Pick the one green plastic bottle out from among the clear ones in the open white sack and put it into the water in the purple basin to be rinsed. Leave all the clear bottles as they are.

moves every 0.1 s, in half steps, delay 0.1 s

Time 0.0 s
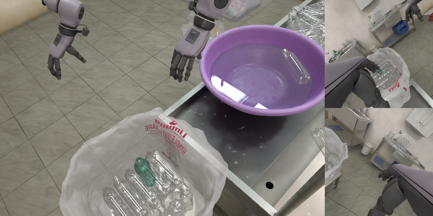C552 R391657429500600500423500436096t515488623i526605624m505606625r484606622l460602603e423556508 L504642402500600500577500564096t515512623i526395624m505394625r484394622l460398603e586576465

hold
L497494490502496504500t500497501i500503501m500504500r500504500l501503501
L491486474504488508500t500493501i499507501m500507500r501507500l501505503
L484478454505480514500t500495501i499507501m500505500r500505500l501506503
L477472439508474520500t500496500i500505500m500505500r500505500
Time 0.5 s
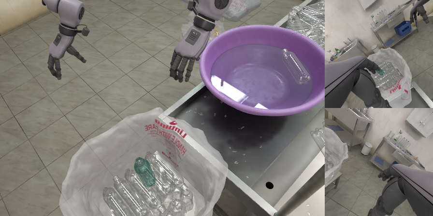C552 R391657429500600500423500436096t515488623i526605624m505606625r484606622l460602603e423556508 L503640399496600502573502568092t515507624i525400626m505399625r484399622l461402605e586575463

L474472430509470521500t500499500i500499500m500501500r500504500l500501500
L474472427509470521500t500489502i500504501m500503500l500501501
L471478430508470523500t500498500i500501500r500501500l500499500
L473480429510468524500t500495501i500502500r500501500l500501501
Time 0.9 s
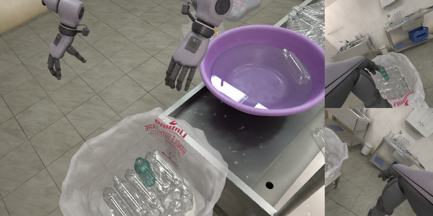C552 R391657429500600500423500436096t515488623i526605624m505606625r484606622l460602603e423556508 L497635384480598506557507582083t515501625i525404626m505402625r485403622l462404606e582574455

L470484429510468524500t500487500i500506500m500504500
L468486428508468523500t500502499i500499499m500501500l500501500
L469492431508468523500t500500499i500501500m500502500
L469496431508468523500t500509499i500497499m500499500
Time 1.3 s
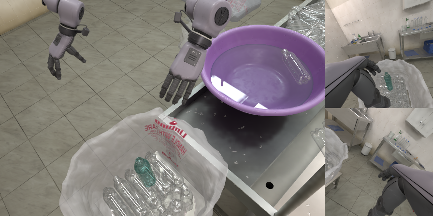C552 R391657429500600500423500436096t515488623i526605624m505606625r484606622l460602603e424556508 L490631369462592506535508593075t515496625i525406626m505405625r485404622l462406607e574578450

L469500431509468521500i500499500l500501501
L467502429509468521500l500502501
L465506428508468523500l500501501
L464510430508468523500l500499500
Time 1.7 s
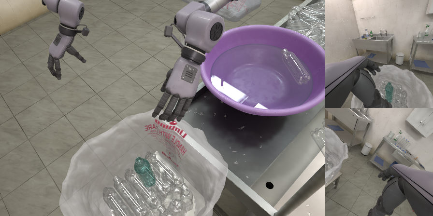C552 R391657429500600500423500436096t515488623i526605624m505606625r484606622l460602603e424556508 L482631355446584502512505599082t515502625i525404626m505404625r485404622l462407607e560583446

L467512437508470520500
L470514442507474517500
L476512451507478515500
L483510466505484511500
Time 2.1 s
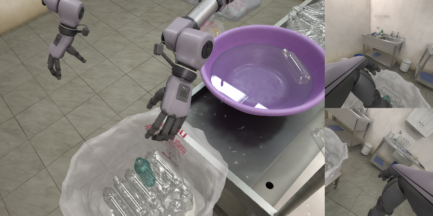C552 R391657429500600500423500436096t515488623i526605624m505606625r484606622l460602603e424556508 L475633342435576496492499600083t515502625i525404626m505404625r485404622l462406607e544585441

L490508480501490506500
L496504492
L500500497500498500500
hold
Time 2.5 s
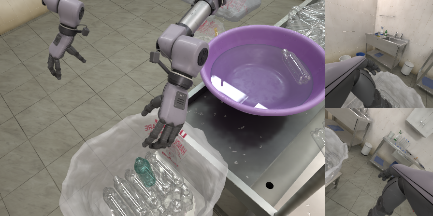C552 R391657429500600500423500436096t515488623i526605624m505606625r484606622l460602603e424556508 L473634338432573493486497599083t515502625i525404626m505404625r485404622l462406607e537585439

hold
R500502500 L500504500
R500512500e500512500 L500512500e502512501
R500524500e498522499 L499524502e502526501
R500536500e498532499 L500534503e503538502
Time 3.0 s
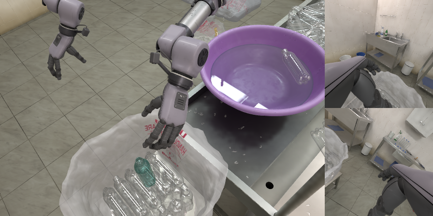C552 R391658429500600500423500436096t515488623i526605624m505606625r484606622l460602603e424558508 L473635337432573492486497599083t515502625i525404626m505404625r485404622l462406607e537585439

R500542500e503548502 L502544501e500542500
R500552500e516578516 L501552498e496542499
R500552500e517580517 L500552500e494544501
R502552501e516576516 L499550502e497544500
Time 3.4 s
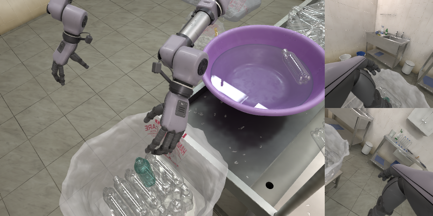C552 R391666429500600500423500436096t515488623i526605624m505606625r484606622l460602603e425568509 L474644338432573492486497599083t515502625i525404626m505404625r485404622l462406607e536593439

R500544497e506554505 L500544500e500544500
R500546500e500546500 L500542497e500544500
R498544499e498542499 L500544500e500544500
R500546500e502548501 L500546500e500546500
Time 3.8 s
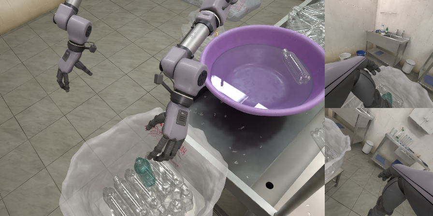C552 R391677429500600500423500436096t515488623i526605624m505606625r484606622l460602603e426581511 L473654338432573493486497599083t515502625i525404626m505404625r485404622l462406607e536603439

R500544500e503548502 L500546500e500544500
R500540500e495532494 L500540500e502542501
R498540499e498538499 L500540500e502542501
R498542499e500542500 L500542500e502544501
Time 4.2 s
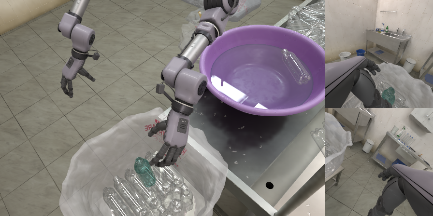C552 R391686429500600500423500436096t515488623i526605624m505606625r484606622l460602603e426590511 L473663338432573493486497599083t515502625i525404626m505404625r485404622l462406607e536612439

R502546501e498540499 L502542501e500544500
R500542500e496536495 L500542500e500544500
R500542497e505550504 L500544497e500544500
R500544500e502546501 L500544500e500544500
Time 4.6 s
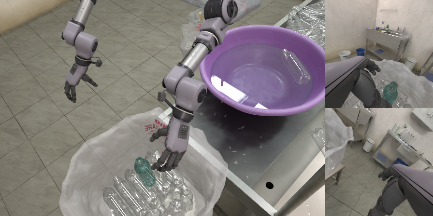C552 R391695429500600500423500436096t515488623i526605624m505606625r484606622l460602603e426598511 L474672338432573492486497599083t515502625i525404626m505404625r485404622l462406607e536621439

R502546501e502546501 L502546501e500544500
R498540499e490522490 L500540500e503544500
R500532500e478496476 L498530499e507544500
R498516499e482488480 L500518500e507530500
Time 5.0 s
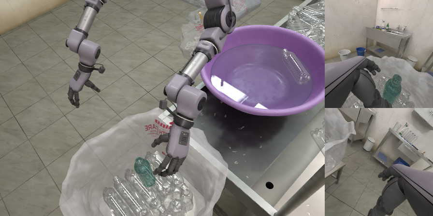C552 R391704429500600500423500436096t515488623i526605624m505606625r484606622l460602603e426607510 L474681338432573493486497599083t515502625i525404626m505404625r485404622l462406607e536630439

R500504500
hold
R502502501
hold
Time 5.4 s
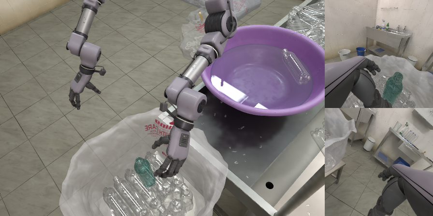C552 R391706429500600500423500436096t515488623i526605624m505606625r484606622l460602603e423605508 L474683338432573492486497599083t515502625i525404626m505404625r485404622l462406607e537634439

hold
L486514495499500502500
L471528492497500500500
L454540492497500500500
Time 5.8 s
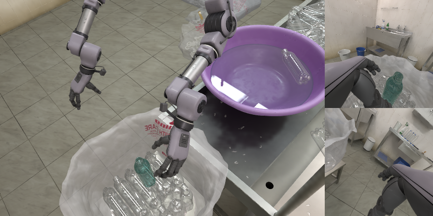C552 R391706429500600500423500436096t515488623i526605624m505606625r484606622l460602603e423605508 L473684337432573492486497599083t515502625i525404626m505404625r485404622l462406607e536634439

L449548493
L450552494
L456548493t500499500i500501500m500502500r500502500l500502501
L469534495t500496500i500504500m500505500r500505500l501505502
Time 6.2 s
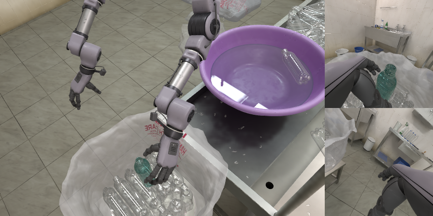C552 R391706429500600500423500436096t515488623i526605624m505606625r484606622l460602603e423605508 L463693336432573492486499599083t515502625i525404626m505404625r485404622l462406607e520631436

L478522496i500504500m500505500r500505500
L490514500t500496500i500504500m500505500r500505500l501504501
L493508500t500496500i500504500m500505500r500505500l501505501
Lt500496500i500504500m500505500r500505500l501505500
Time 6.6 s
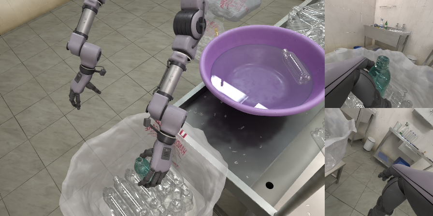C552 R391706429500600500423500436096t515488623i526605624m505606625r484606622l460602603e423605508 L458699335432573491486499599074t515498625i525409626m505410625r485409622l463412609e509624431

Lt500496500i500504500m500505500r500505500l501504500
Lt500496500i500505500m500505500r500505500l501504500
Lt500496500i500505500m500505500r500505500l501504500
Lt500496500i500505500m500505500r500505500l501504500
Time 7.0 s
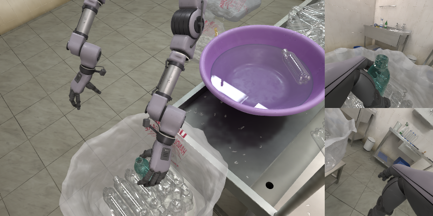C552 R391706429500600500423500436096t515488623i526605624m505606625r484606622l460602603e423605508 L458699335432573491486499599063t515493625i524414626m505416625r486416622l465418610e508623430

Lt500496500i500505500m500505500r500505500l501504500
Lt500496500i500505500m500505500r500505500l501504500
Lt500496500i500505500m500505500r500505500l501504500
Lt499496500i500505500m500505500r500505500l501504500
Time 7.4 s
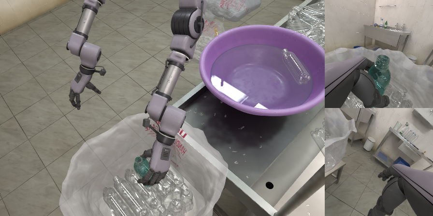C552 R391706429500600500423500436096t515488623i526605624m505606625r484606622l460602603e423605508 L458699335432573491486499599052t516488625i523420625m505422625r486422622l466423610e507623430

Lt499500500i500505500m500501500r500505500l501504500
Li500505500m500499500r500499500l501504500
Li499505500r500499500l501504500
Li499505500l501505500
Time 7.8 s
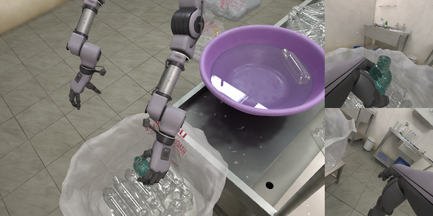C552 R391706429500600500423500436096t515488623i526605624m505606625r484606622l460602603e423605508 L458699335432573491486499599048t515489625i523427625m505424626r487425622l467428610e507623430

L500496500i499505500l501505500
L500486500i500503500l501505500
L502474501t501493499i500502499m500502499r500501500l500499500
L504462505t501490499i500503499m500503499l500498500
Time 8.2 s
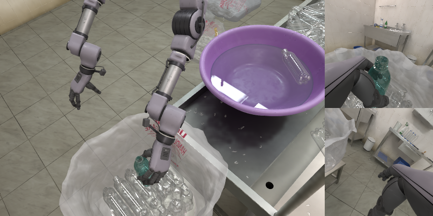C552 R391706429500600500423500436096t515488623i526605624m505606625r484606622l460602603e423605508 L458698335432573492486499599046t515489625i522431626m505423626r487424622l468434610e509624432

L507446510t501491499i500503499m500504499l500499500
L513432517500502497500t500499500i500500501m500500501r500502500l501503500
L520424527500502493500t499499501i500502501m500503501r500505500l501506500
L526422536499502487500t499496501i500503501m500504501r500505500l501506500
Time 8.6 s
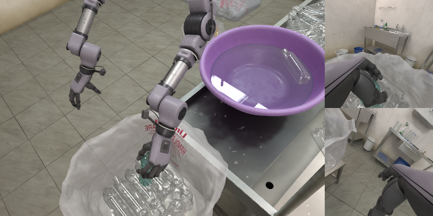C552 R391706429500600500423500436096t515488623i526605624m505606625r484606622l460602603e423605508 L459688337433574492486499599034t516480624i522434625m505427625r487425622l468434610e520632438

L535422547500504483500i499506500m500505500r500505500l501506500
L542426558502506477500t500494500i499507500m500506500r500505500l501506500
L552434565503506472500t500494500i499507500m500506500r500505500l501506500
L559440569501508468500t500494500i499507500m500506500r500505500l501506500
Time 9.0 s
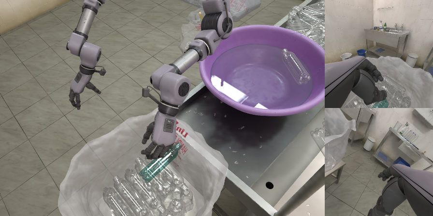C552 R391706429500600500423500436096t515488623i526605624m505606625r484606622l460602603e423605508 L465674345441580492487500599027t515476625i522438626m505431626r487431622l469441610e536636443

L563450573503508465500t500494500i499507500m500506500r500505500
L566458572504508464500t500495500i499506499m500506500r500506500
L571468573502508462500t500494500m500506500r500506500
L573476573502510462500t500494499m500506499r501506500
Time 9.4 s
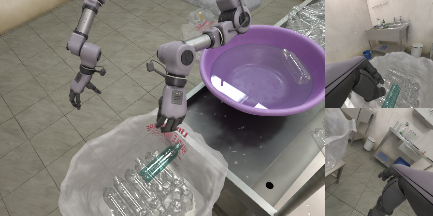C552 R391706429500600500423500436096t515488623i526605624m505606625r484606622l460602603e423605508 L480662361463593495492502600010t515468625i521448626m505439626r488438622l471447610e552635446

L575482574504508461500t500494500m500506500r501506500
L574488568504508461500t500495500m500506500r501506500
L577494568504508461500t500496500r500505500
L581502568504508461500m500501500
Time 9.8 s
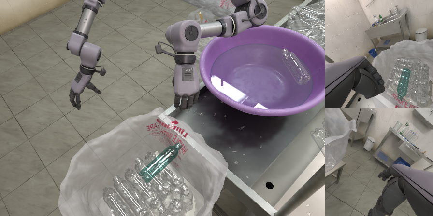C552 R391706429500600500423500436096t515488623i526605624m505606625r484606622l460602603e423605508 L496658376489599497497503600000t515462625i521449625m505447626r489446622l471447610e566631449

L584506565504508461500t501494498i500503499m500502499
L582512564504508461500t501492497i500505498
L586518562504508461500m500502499
L584522561504506464500t501497499i500503499m500501499
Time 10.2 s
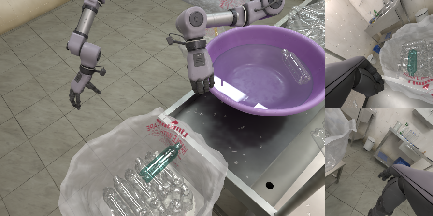C552 R391706429500600500423500436096t515488623i526605624m505606625r484606622l460602603e423605508 L514658390515599498502502600000t515459624i521449625m505449625r489449622l471447610e580625453

L573522550504506471500t501497499
L556520538503504475500
L533512519
L510504507
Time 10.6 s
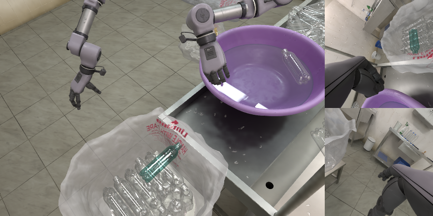C552 R391706429500600500423500436096t515488623i526605624m505606625r484606622l460602603e423605508 L530662400536593499506499600000t515459624i521449625m505450625r489449622l471447610e589620460

hold
hold
L488508489499494504500i500502499m500500501
L475516477496488512500t500507501i501492501m500490502r499490502l498491502
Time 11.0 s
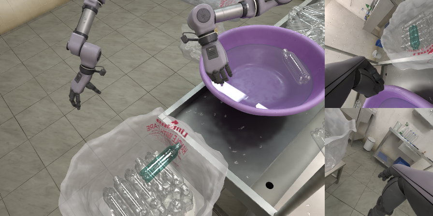C552 R391706429500600500423500436096t515488623i526605624m505606625r484606622l460602603e423605508 L532662401538592499506498600000t515459624i521449625m505450625r489449622l471447610e590620460

L460524464496480519500t500526503i502474503m500477503r498473502l495475502
L451528455494474523500t500538501i503465501m500461500r497463500l494470500
L446534449493470527500t500532499i503468499l494471496
L445536450491472526500r499486498
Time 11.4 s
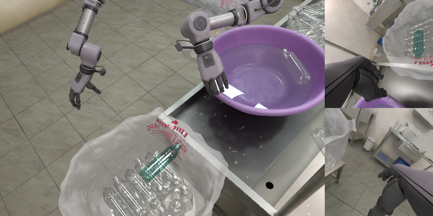C552 R391706429500600500423500436096t515488623i526605624m505606625r484606622l460602603e423605508 L524667395527596501493501600041t515482627i523426628m505426628r487424624l466425612e578630463

L445540450490472527500m500493499r499493498
L443544449490472527500
L443546449493472527500
L441548448493470527500r500499500
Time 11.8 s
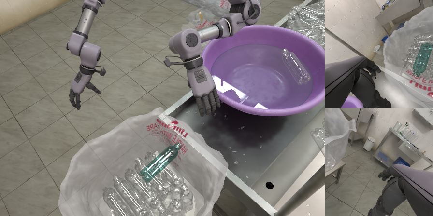C552 R391706429500600500423500436096t515488623i526605624m505606625r484606622l460602603e423605508 L512675384508600499473503596077t515499624i525408626m505407626r485408622l462408608e562639463

L440550447491470526500
L439554448491470526500
L439556448490472527500
L440558447490472527500
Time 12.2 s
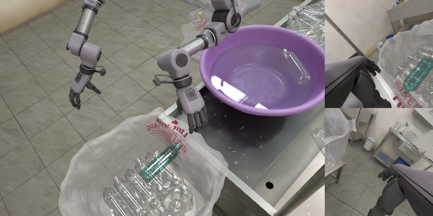C552 R391706429500600500423500436096t515488623i526605624m505606625r484606622l460602603e423605508 L499686373490599494453500588077t515500624i525407626m505407626r485407622l462408608e545643461

L443556452492474524500
L450548459493478520500
L462538468494482515500
L476528478496488512500t500502500i500497500m500498500r500498500l500498499
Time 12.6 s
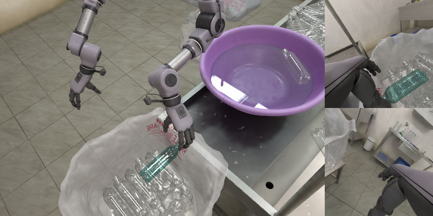C552 R391706429500600500423500436096t515488623i526605624m505606625r484606622l460602603e423605508 L486697363475596486438495578077t515500624i525407626m505407626r485407622l462408608e529643457

L489514487498494506500t500503500m500497500r500497500l499497499
hold
Lr500499500
hold
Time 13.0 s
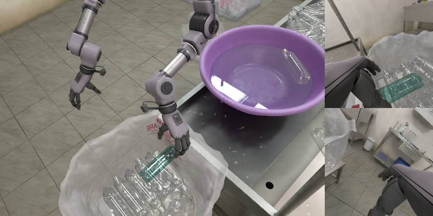C552 R391706429500600500423500436096t515488623i526605624m505606625r484606622l460602603e423605508 L482700360471594483434493575083t515502624i525405626m505404626r485404622l462406607e525642455

hold
hold
L495522496498500503500
L490544493494500505500
L481562489
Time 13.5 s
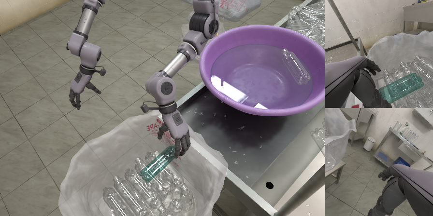C552 R391706429500600500423500436096t515488623i526605624m505606625r484606622l460602603e423605508 L482701360471594483434493575083t515503624i525405626m505404626r485404622l462405607e524642455

L476570485498500503500t500498500m500501499r500502500l500502501
L478562486t500495500i500503499m500504499r500505500l501504502
L484546491t500495500m500505500r500505500
L491528496t500495500i500503500m500505501r500505500l501504501
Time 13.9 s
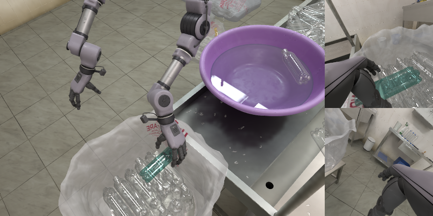C552 R391706429500600500423500436096t515488623i526605624m505606625r484606622l460602603e423605508 L478715357468593481434493575080t515500624i525406626m505406625r485406622l462407608e515639451

L495518496t500495500i500505500m500505500r500505500l501503501
L497508498t500495500i499506500m500505500r500505500l501506501
Lt500495500m500505500r500505500l501507501
L500500500t500496500i500505500m500505500r500505500l501505500
